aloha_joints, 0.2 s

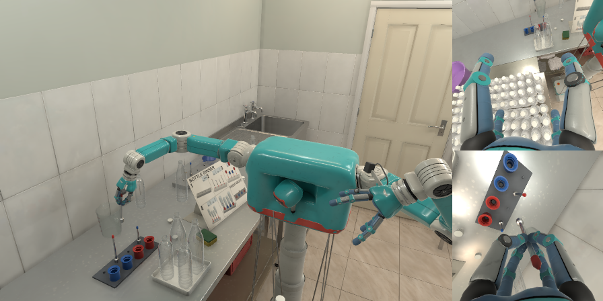R joints -14 90 15 92 75 -79 102, 350 -698 285, 19 -28 -94, -25 -94 23, 4, tips 0 -8 123, 9 0 123, 0 9 123, -9 0 123. L joints 73 62 -21 88 -60 96 -92, 456 227 577, 7 -74 -67, -86 -39 34, 126, tips 0 73 123, 73 0 123, 0 -73 123, -73 0 123. Torso joints 608. Base. Camera 1210 249 1041, -82 -42 -39, -46 89 1
[1.283, 1.086, -0.365, 1.528, -1.041, 1.670, -1.612, 1.00, 0.000, 0.073, 0.123, 0.073, 0.000, 0.123, 0.000, -0.073, 0.123, -0.073, 0.000, 0.123, -0.253, 1.578, 0.258, 1.599, 1.305, -1.380, 1.784, 0.03, 0.000, -0.008, 0.123, 0.009, 0.000, 0.123, 0.000, 0.009, 0.123, -0.009, 0.000, 0.123, 0.608, 0.000, 0.000, 0.000]

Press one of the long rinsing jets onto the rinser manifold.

[1.283, 1.086, -0.365, 1.528, -1.041, 1.670, -1.612, 1.00, 0.000, 0.073, 0.123, 0.073, 0.000, 0.123, 0.000, -0.073, 0.123, -0.073, 0.000, 0.123, -0.275, 1.639, 0.397, 1.570, 1.372, -1.493, 1.743, 0.00, 0.000, -0.003, 0.119, 0.001, 0.000, 0.118, 0.000, 0.001, 0.118, -0.001, 0.000, 0.118, 0.608, 0.000, 0.000, 0.000]
